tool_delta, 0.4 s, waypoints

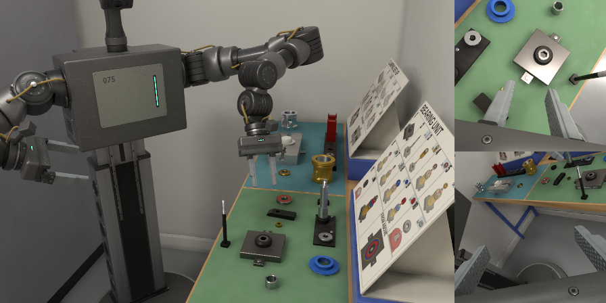R -366 364 853, 75 42 51, 43 28 -86, 110. L 79 466 933, 7 87 -48, -99 0 -15, 41. Base. Camera 608, -1 37 93, 100 4 0

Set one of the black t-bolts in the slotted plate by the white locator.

R500499500 L508603527498498503489 B500500500
